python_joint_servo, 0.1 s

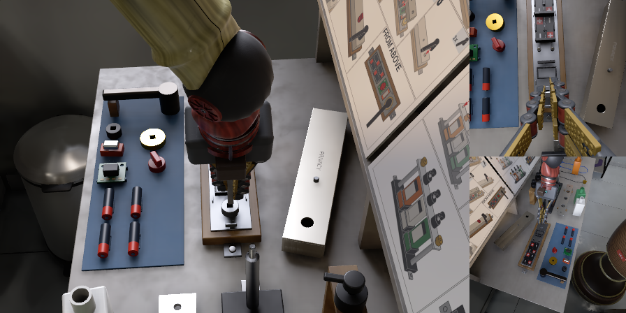R joints 38 34 17 98 37 38 56, 547 -274 85, 22 31 -93, 82 -57 0, 7. Torso joints 256. Camera 219 -725 707, 42 56 -72, 79 -62 -2
arm.servo_j([0.668, 0.600, 0.295, 1.702, 0.652, 0.671, 0.969])
arm.gripper.move(0.007)
torso.move(0.256)

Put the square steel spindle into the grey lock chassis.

arm.servo_j([0.667, 0.602, 0.299, 1.703, 0.660, 0.664, 0.962])
arm.gripper.move(0.000)
